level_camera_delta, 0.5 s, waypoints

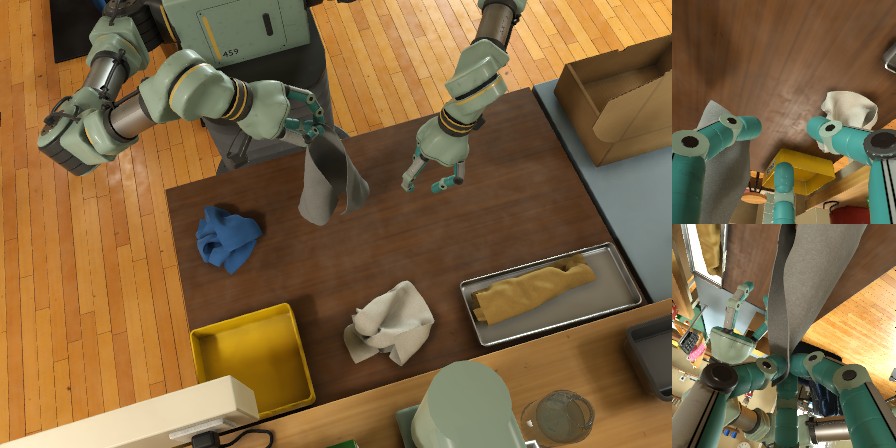R -92 774 535, 65 73 19, -27 0 96, 0, tips 0 -6 145, 7 7 146, -5 6 145. L 94 939 517, -30 94 -17, 90 22 -39, 44, tips 0 30 146, 26 -15 147, -26 -15 146. Base. Camera 1953, -7 91 42, 100 7 0

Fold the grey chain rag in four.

R500500501500500500500t500510494i495493496m503495498 L500500500500500500501t500500500i500500500m500499500 B500499500
